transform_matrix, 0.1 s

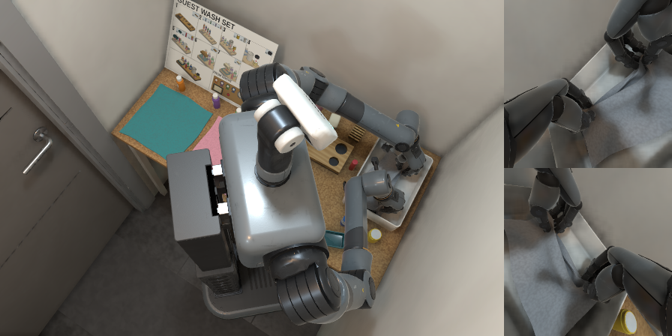R 474 56 42, -14 5 -99, 93 -33 -14, 2, tips 14 42 121, 24 58 124, 6 62 127, -13 52 121. L 572 168 40, -10 11 -99, -61 78 15, 1, tips 22 -47 120, 25 -66 126, 6 -64 124, -14 -59 121. Base. Camera -35 -268 1408, 6 35 -93, 99 -17 0
right matrix: 0.338 0.931 -0.135 0.474 0.941 -0.334 0.052 0.056 0.003 -0.145 -0.989 0.042; gripper: 0.002; thumb: 0.014 0.042 0.121; index: 0.024 0.058 0.124; middle: 0.006 0.062 0.127; ring: -0.013 0.052 0.121
left matrix: -0.786 -0.611 -0.096 0.572 -0.618 0.778 0.111 0.168 0.006 0.147 -0.989 0.040; gripper: 0.001; thumb: 0.022 -0.047 0.120; index: 0.025 -0.066 0.126; middle: 0.006 -0.064 0.124; ring: -0.014 -0.059 0.121
base: 0.000 0.000 0.000

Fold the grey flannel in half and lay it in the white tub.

right matrix: 0.338 0.931 -0.135 0.475 0.941 -0.334 0.051 0.055 0.002 -0.144 -0.990 0.041; gripper: 0.000; thumb: 0.021 0.068 0.108; index: 0.023 0.040 0.116; middle: 0.006 0.046 0.119
left matrix: -0.787 -0.610 -0.094 0.574 -0.617 0.779 0.111 0.167 0.006 0.146 -0.989 0.039; gripper: 0.000; thumb: 0.021 -0.067 0.108; index: 0.023 -0.039 0.116; middle: 0.006 -0.058 0.121
